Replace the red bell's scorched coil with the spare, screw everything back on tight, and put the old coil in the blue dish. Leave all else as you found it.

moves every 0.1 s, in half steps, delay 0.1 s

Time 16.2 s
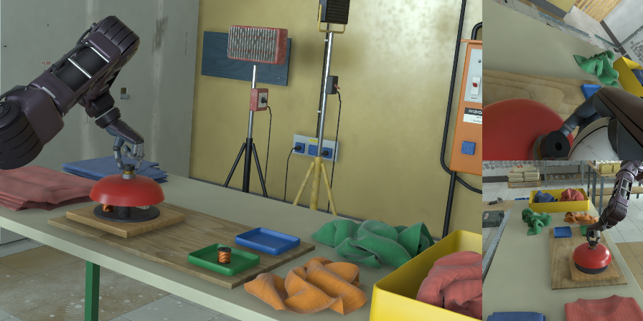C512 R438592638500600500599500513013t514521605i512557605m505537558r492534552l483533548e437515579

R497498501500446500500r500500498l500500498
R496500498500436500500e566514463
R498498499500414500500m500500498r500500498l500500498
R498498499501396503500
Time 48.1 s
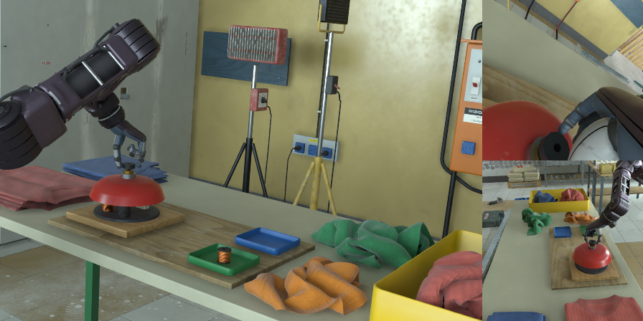C512 R438591638500600500593500537023t512515605i513564605m505536562r491534555l482533550e446517573

R495498497501592498500e415498548
R496498500501542498500
hold
hold
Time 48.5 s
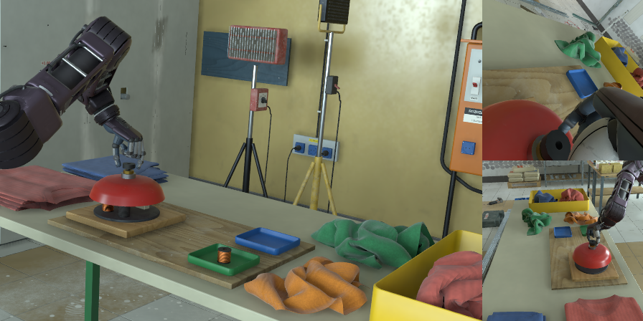C512 R437591638500600500599500486023t512515605i513564605m505536562r491534555l482533550e431517583

R498498499500496500500t500503500i500497500
R497498501502494501500t500505500i500495500
R497498501502492501500t500505500i500495500
R498500499500490500500t500505500i500495500e512502495
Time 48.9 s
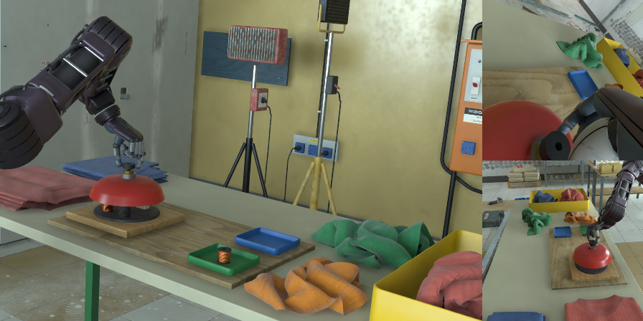C512 R438591638500600500599500489017t512519605i513560606m505536562r491534555l482533550e432516582

R496500498500484500500t500505500i500499500
R498500499500474500500t501506499i501493499
R498498499500438500500t501512497i502486497m500500498r500500498l501500498
R499500497500402500500t501517495i503480494m500500497e570488447
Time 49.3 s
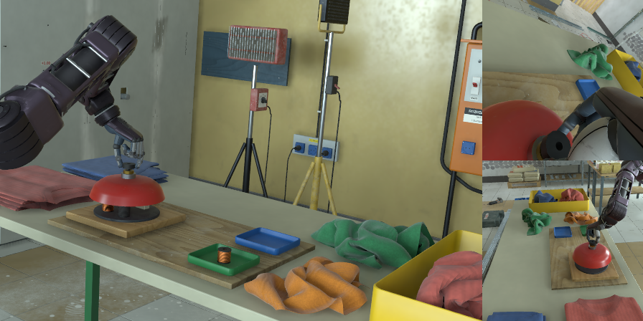C512 R437591638500600500600500504015t513520605i513559606m506536562r491534555l482533550e434516581

R499500497500382500500r500500498e604512433
R498498499500378500500t500519495i502480494m500500497r500500498l501500498
R498498499500378500500i502480494m500500497r500500498
R498498499500380500500t500519494r500500498l500500498
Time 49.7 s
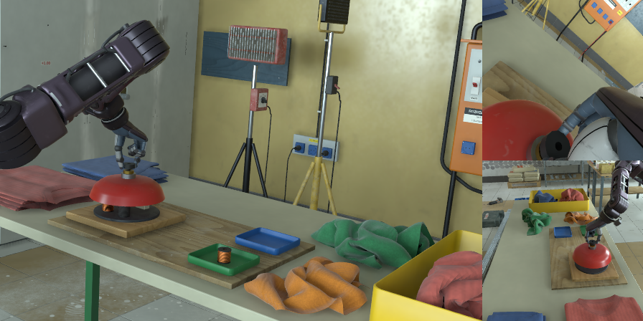C512 R437591638500600500564500577014t514521605i512558605m506536558r491534553l483533547e451517569

R498498499502394501500m500500497r500500498l500500498e556528446
R498500499502408501500
R497498501500416500500t499518495m500500498r500500498l500500498e541554474
R499498502500416500500e545584483
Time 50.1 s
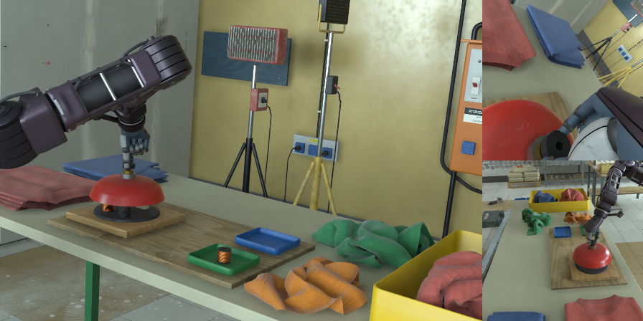C512 R437591638501600500496500600013t513521604i512558606m506536555r492534550l482533545e463523558

R500498500499414502500m500501498r500501498l500501498
R500500500500408500500
R500500500500400500500
R498500499500396500500
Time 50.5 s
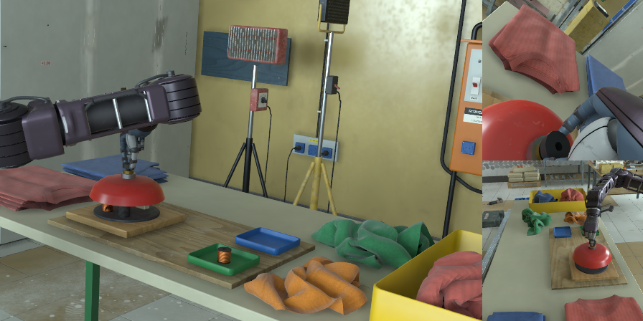C512 R437590638500600500438500578014t513521605i512558606m506537553r492535548l482534543e470539557

R498500499500414500500r500501499l500501499
R498500499500436500500e473516542
R498500499500448500500
R497500501498452499500e466486538
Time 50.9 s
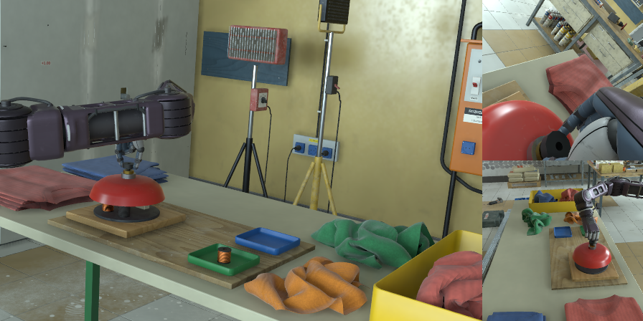C512 R437590638499600500404499529014t513521605i512558606m506537553r492535547l482535542e465549568

R497500501498456499500e459460542
R497498501499472497500
hold
hold
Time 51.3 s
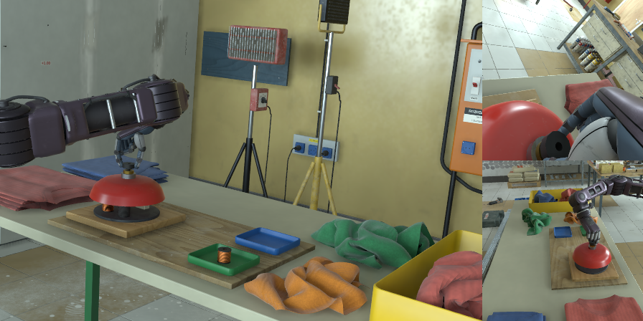C512 R437590638500600500400500508014t513521605i512558606m506537553r492535547l482535542e460544574

Rt499517495i503481494r500501499
R498500499501506498500t500509498i502491498e504490493
R498500499501518498500t500499500i500501500r500499500
R498498499500552500500t500497500i500502500r500499501
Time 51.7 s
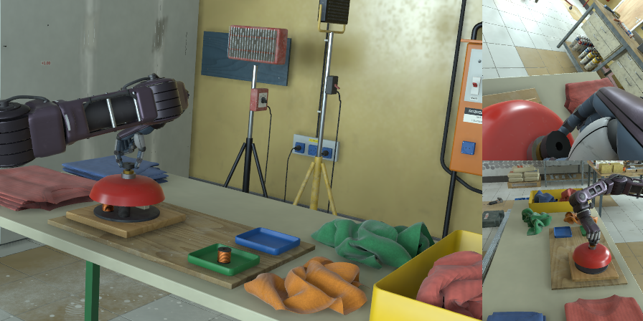C512 R437590638501600500401501514015t512520605i513559606m506537553r492536547l482535542e461542572

R499500502500588500500t500496500i499504500e541464433
R498498499502606501500t501494500i500505500m500499503r500500501l500499502
R496496498502612501500t500496500m500500505r500500502l500498504e512420440
R494498499502612501500t500498500m500500505r500499505l500499503
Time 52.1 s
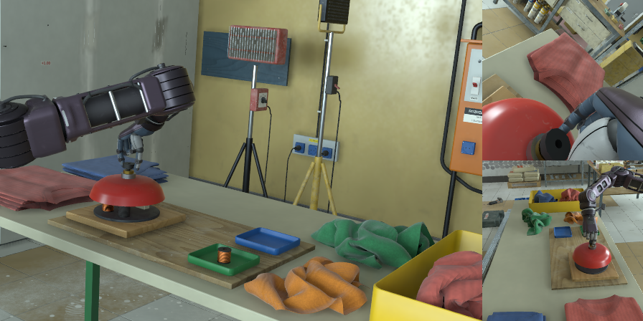C512 R438591638501600500433501574023t513515605i512564606m506537555r492535548l482534544e466531560

R493498501502604501500i500500499m500500505r500499504l501499505e423362499
R496496500502582501500m500500504e408382514
R501496498500560500500i500499500m500500504r500500502e437434511
R501500498500548500500e471474507
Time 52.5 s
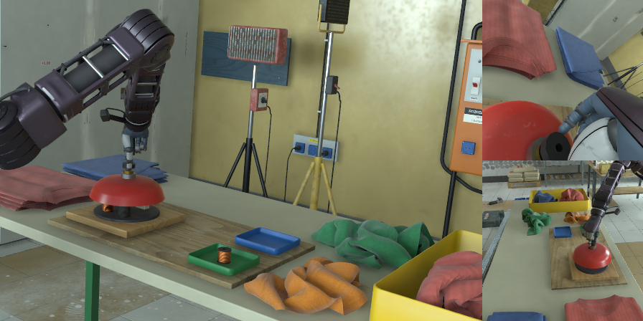C512 R437590638500600500486500599023t513515605i512564605m506537561r492534553l482533549e452510561

R500500500500546500500r500500502l500500501e477484508
R497500501500548500500l500500501e478486511
R497500501500566500500r500500502e488502514
R496498503502588501500e502520522
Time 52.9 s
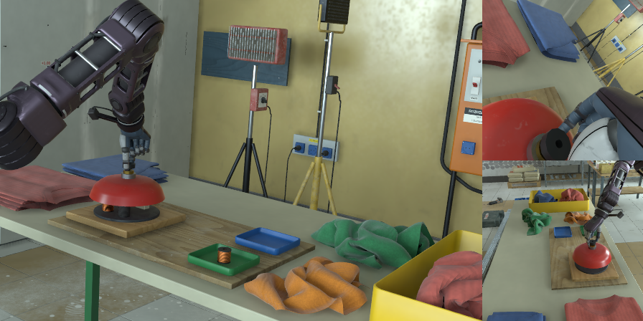C512 R438591638500600499523501597023t513515605i512564606m506537562r492534555l482533550e448508563

R498498504503602499500e507540533
R499498502503608499500e499548547
R498500499500610500500e479542557
R496500498500610500500e446520562
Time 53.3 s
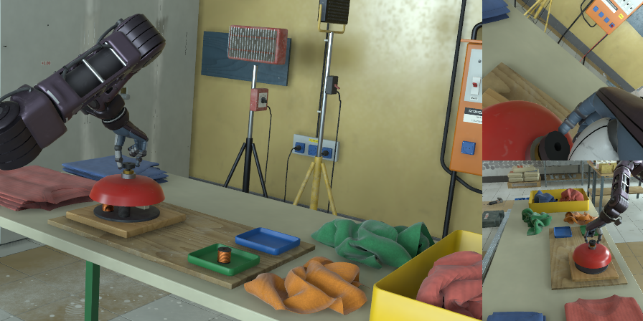C512 R438590638500600501577499564023t513515605i512564606m506537562r492534555l482533550e449514568

R496500498498612499500e416502564
R496498500500608500500e404498560
R495496502500574500500
Re468502517
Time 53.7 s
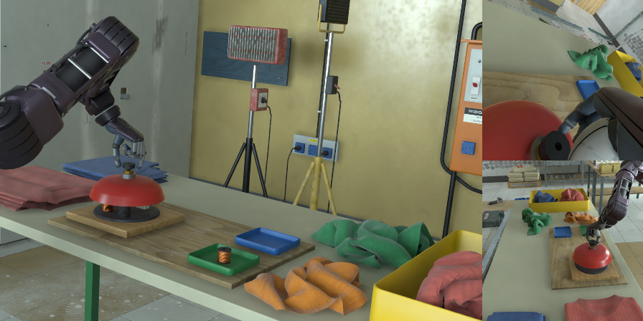C512 R437590639500600500599500489023t513515605i512564606m506537562r492534555l482533550e432517582

R499500497500506500500
hold
hold
R498500499500498500500t500504500i500495500
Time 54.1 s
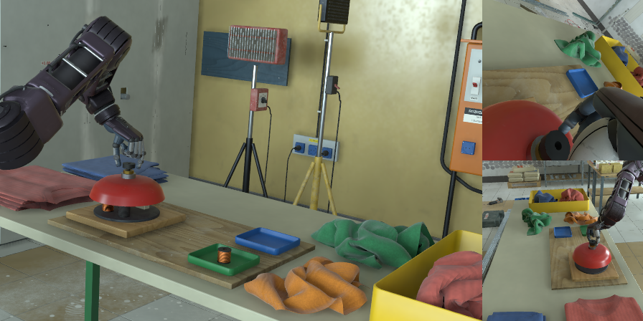C512 R437590638500600500599500486023t513515605i512564606m506537562r492534555l482533550e431517583

R500500500500496500500t500506500i500494500
R500500500498492499500i500493500
R498498499498490499500t500505500i500493500e512502495
R496498498500484500500t500503499i501495499
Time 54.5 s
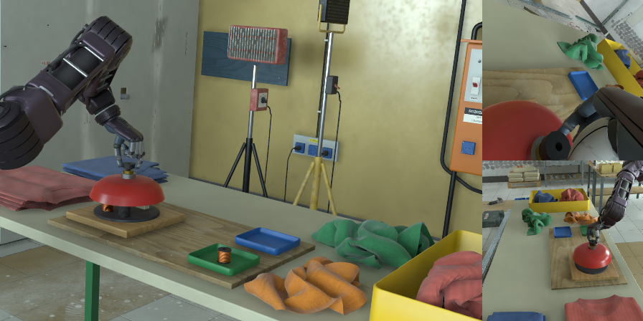C512 R438590638500600500600500490016t513519605i512559606m506537562r492534555l482533550e432517582

R498500499500472500500t501510498i502489497m500500499r500500499l500500499
R498500499500438500500t501516495i503482494m500500497r500500497l500500498
R498500499500402500500t501519495i503481494l501500498e569488448
R496498498500382500500t501519494i503481494m500500497l501500498e602510432
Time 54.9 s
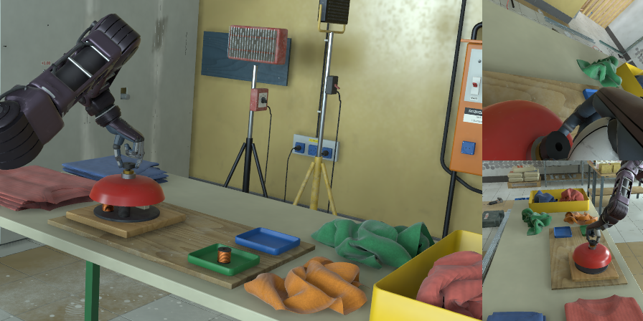C512 R438591638500600499598500521015t513520604i512557605m506537561r492534554l482533549e436515579

R498498499500378500500m500500497r500500498l501500498
R498498499500378500500t500518495r500500498
R496498498500380500500m500500497r500500498l500500498
R496498498499392502500e557528444
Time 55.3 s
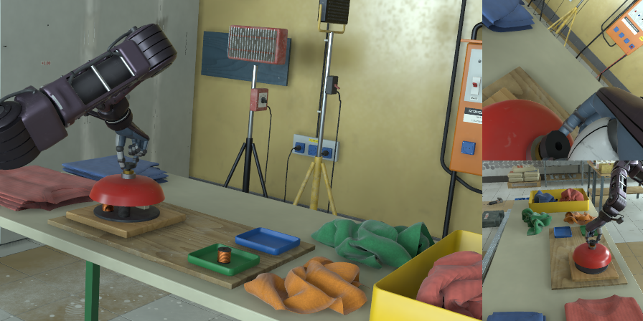C512 R438591638501600499537500593014t514521604i512557605m506537557r492534551l483533546e459520562

R498498499501406503500m500500498r499500498l500500498
R497498501502414501500m500500498r499500498e546558475
R498498499500414500500e547586484
R500500500500412500500
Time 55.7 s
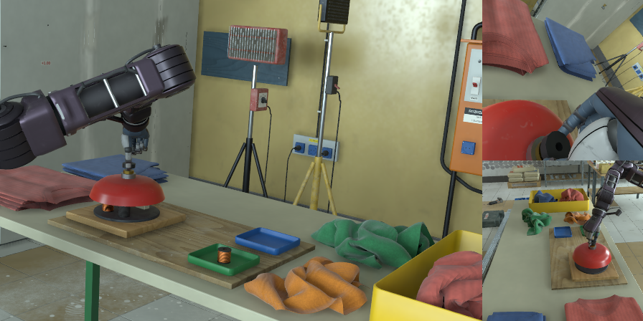C512 R437590638501600500480500598014t513521604i512558606m506537555r491534549l482533544e466526557

R498500499500408500500i503480494m500501498r500501499l500501499
R498498499498400499500
R498498499498398499500
R498500499499416502500e472532551
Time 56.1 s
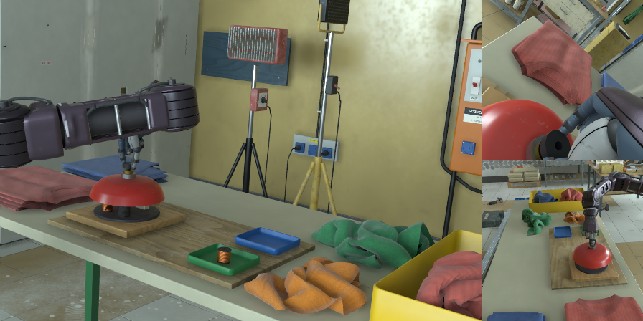C512 R438590638501600499418501557015t514521604i512558606m506538552r492535548l482534543e469546562

R496500498502436501500t499517495r500501499l500501499
R496498498501448498500e471498541
R496500498498450499500e464482542
R497500501498458499500e461464534
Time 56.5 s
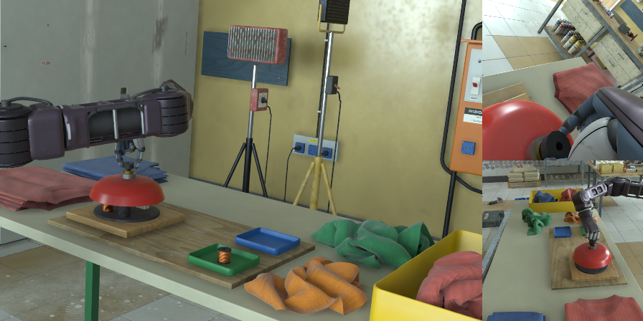C512 R437590638500600500402500519015t512521604i512558606m506538552r492535547l482535543e462546571

R497498501501476498500
hold
hold
R500500500500508500500t502516496i503483495
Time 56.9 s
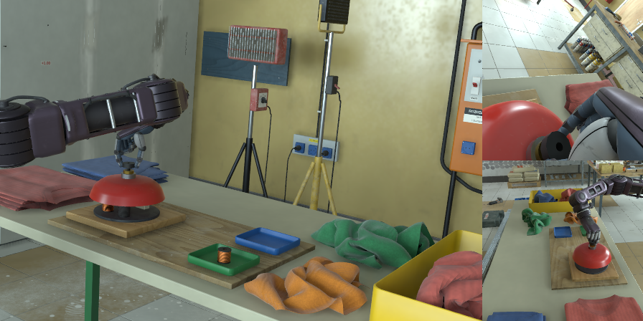C512 R437590638500600500400500508015t511521604i512557606m506538552r492535547l482535543e460543574

R498500499500520500500t500506499i501493499
R498498499501552498500t500499500i500501500e531478455
R500498500499586497500t500497500i500503500
R498498499500606500500t500495500i500504500e533442429
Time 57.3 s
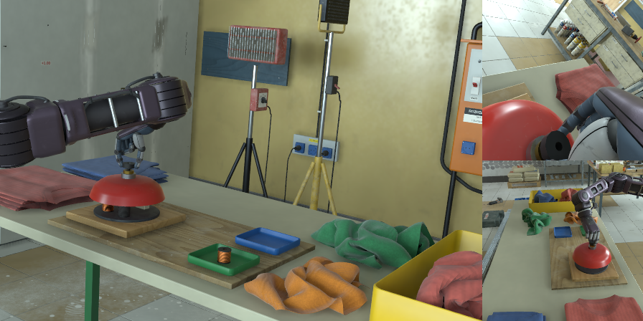C512 R438590638501600500406501533017t512519605i512559606m506538552r492535547l482535543e463542570

R497498501502612501500t500494500i500505500m500499504r500500502l500499503
R496498500502612501500t500497500i500504499m500498506r500499503e473388465
R491498500502604501500t501499500i500502499m499499507r500497504l500498505
R496496498502584501500m499500505r500499505e407380516
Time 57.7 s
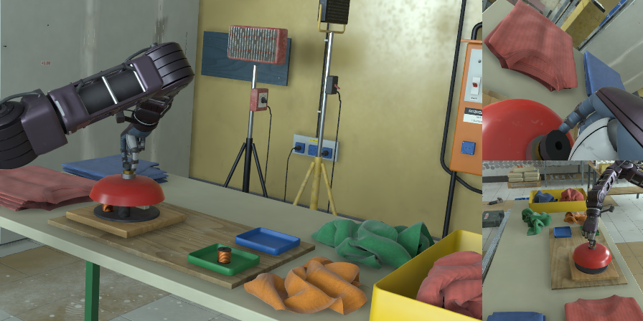C512 R438591638500600499457501590023t512514605i512564605m506537557r492535550l481534545e464526559

R499496497500562500500m500500504l500500503e433430514
R501500498500550500500i500499500m500500503r500501503l501500501e466470509
R500500500500548500500r500500502l501500501e476484510
R497498501500556500500l501500501e477488513
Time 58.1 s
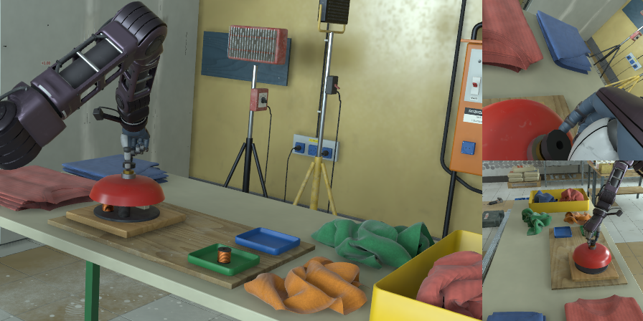C512 R438591638500600499500501600023t512515605i512564605m505536562r492534554l482533548e451509561

R496498503501572498500r500500501l500500501e489504517
R496498503503588499500l500500501e503524524
R498498504503602499500e508542536
R499500502502608501500e498552549
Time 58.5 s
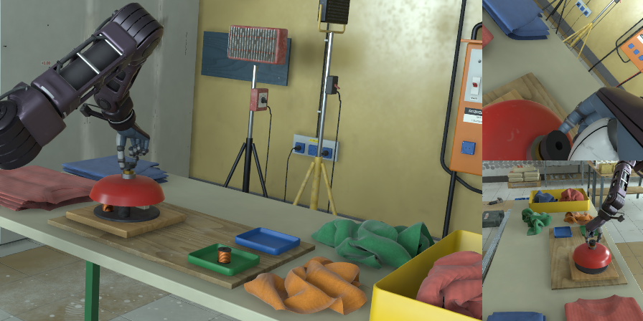C512 R437590638500600500551500586023t513515605i512563605m505536562r492534555l482533550e449509564

R498502499500610500500
R496500498498610499500e439516563
R496498498498610499500e417502562
R496500498500604500500e409500555
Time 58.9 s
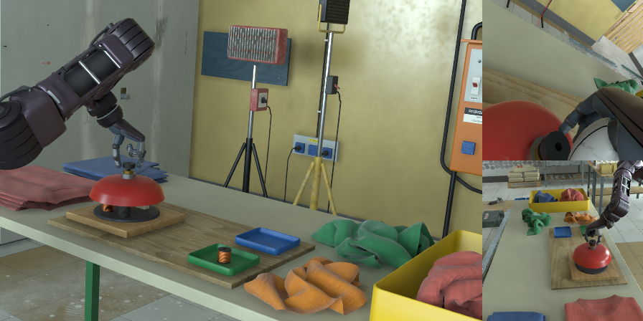C512 R438590638500600500597500525023t513515605i512563605m505537562r492534555l482533550e443516575

R496498500501566498500
hold
hold
R501500498500500500500
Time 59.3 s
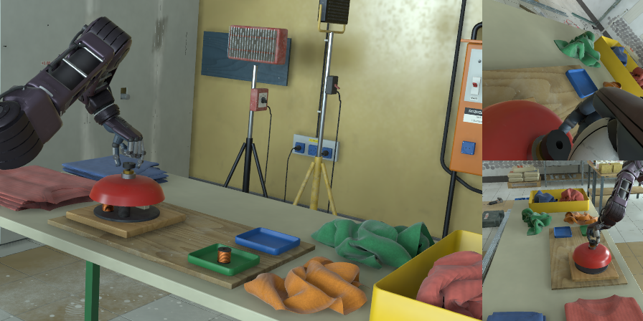C512 R437590638500600500599500485023t513515605i512563605m505537562r492534555l482533550e431517583

hold
Rt500505500i500496500
R498498499500498500500
R498498499500494500500t500505500i500496500
